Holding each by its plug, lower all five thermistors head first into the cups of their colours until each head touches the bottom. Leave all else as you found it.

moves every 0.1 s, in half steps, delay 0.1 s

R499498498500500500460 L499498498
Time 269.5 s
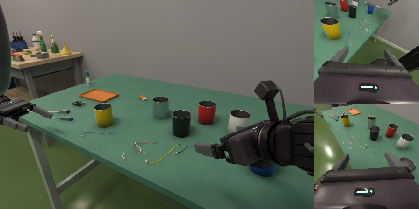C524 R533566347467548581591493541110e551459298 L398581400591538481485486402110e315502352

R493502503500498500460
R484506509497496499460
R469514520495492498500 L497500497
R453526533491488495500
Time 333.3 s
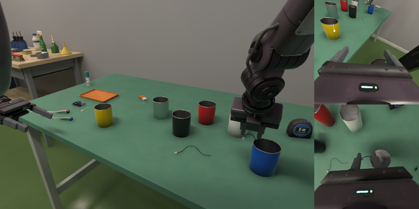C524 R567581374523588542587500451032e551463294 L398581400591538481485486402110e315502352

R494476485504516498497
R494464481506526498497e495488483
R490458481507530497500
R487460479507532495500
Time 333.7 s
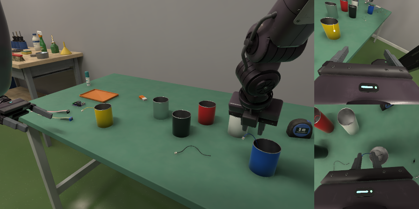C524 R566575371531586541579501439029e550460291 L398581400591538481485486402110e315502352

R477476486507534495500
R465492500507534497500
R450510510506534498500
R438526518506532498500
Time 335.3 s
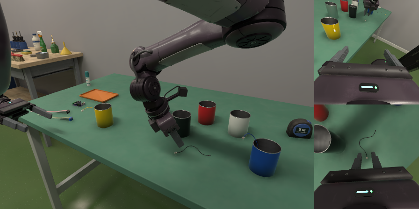C524 R515594385545589511522500403029e539500339 L398581401591538481485486402110e315502352

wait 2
R499498498
hold
R499500498
R499506498
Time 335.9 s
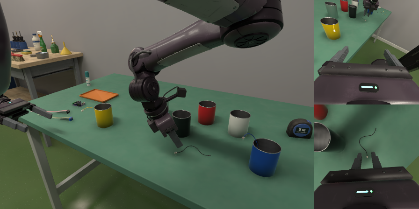C524 R515595385545589510522500402029e538500341 L398581400591538481485486402110e315502352

R499514498e495500509
R499528498500498500500e492500512
R499538498500496500500e491506510
R499534498500496500500
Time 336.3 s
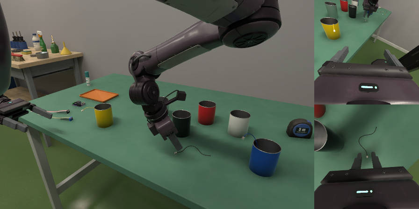C524 R515599385545589511523500403029e537501342 L398581400591538481485486402110e315502352

R501522497
R501510497
hold
hold
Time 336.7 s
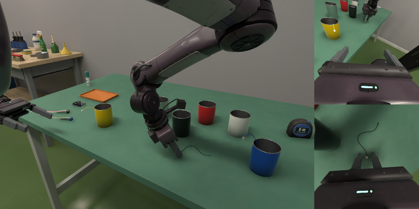C524 R515604385545589511524500403029e536502342 L398581400591538481485486402110e315502352

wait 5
R501498497500500500471
hold
hold
hold
hold
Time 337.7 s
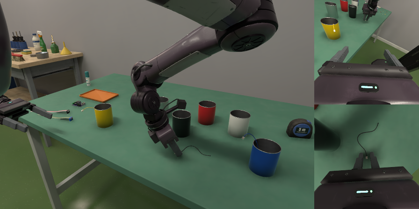C524 R515604385544589511524500403014e536502342 L398581400591538481485486402110e315502352

hold
hold
hold
R498490501503498501500
R497476503505498502500
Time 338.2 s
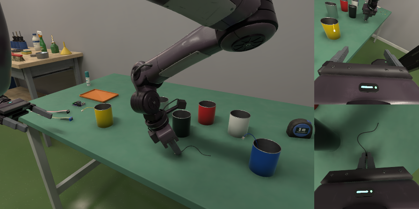C524 R515604385544589511525500403005e536502342 L398581400591538481485486402110e315502352

R497454508510498504500
R495434513516498506500
R494418518520498507500
R493408520523496508500
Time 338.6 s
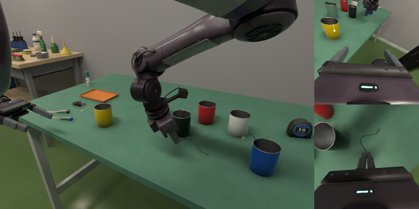C524 R514592388541589521526511404005e541497338 L398581400591538481485486402110e315502352

R492404523524496510500
R491404525524496510500
R490404533521496508500
R486410539518496507500
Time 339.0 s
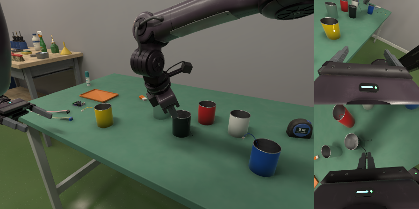C524 R512571394534586538528529408005e547489328 L398581400591538481485486402110e315502352

R485428541514498507500
R485448541509498507500
R484470539506498508500e494490516
R486488534501498508500
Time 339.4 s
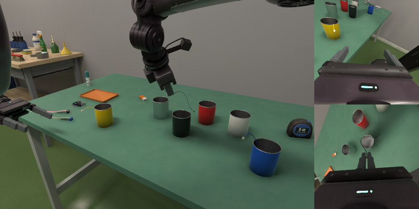C524 R509557403528584547527539412005e548485327 L398581400591538481485486402110e315502352

R488496529499498507500
R489500524499498507500
R490500522500498506500
R492500521499498507500
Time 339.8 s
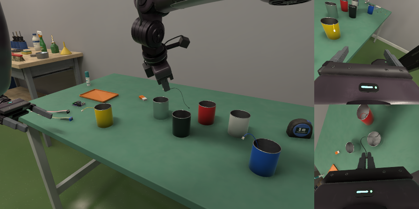C524 R507557410523586546526540412005e547485330 L398581400591538481485486402110e315502352

R491498519499498507500
R492498517500498506500
R494498511500498504500
R496498506
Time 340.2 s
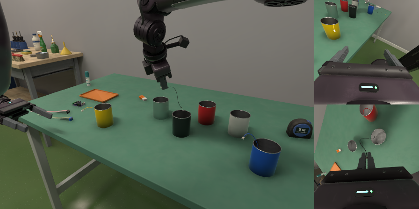C524 R505557415518587546526541412005e546485332 L398581400591538481485486402110e315502352

R498498501
hold
hold
hold
